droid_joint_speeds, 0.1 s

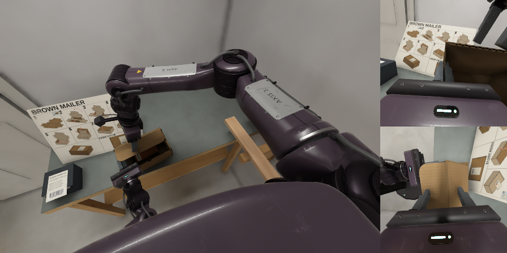R joints 89 4 -97 75 -69 8 61, 485 101 212, -5 25 -97, 98 19 0, 70. L joints 6 26 -73 85 84 -7 32, 478 177 136, 97 23 7, 23 -97 5, 2. Torso joints 815. Base. Head -20 54. Camera 124 -24 736, 54 -20 -81, -34 -94 0

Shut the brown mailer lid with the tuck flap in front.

[0.00, 0.00, 0.00, 0.00, 0.00, 0.00, 0.00, 0.37, 0.00, 0.00, 0.00, 0.00, 0.00, 0.00, 0.00, 0.76, 0.000, 0.000, 0.000, 0.00, 0.00, 0.00]
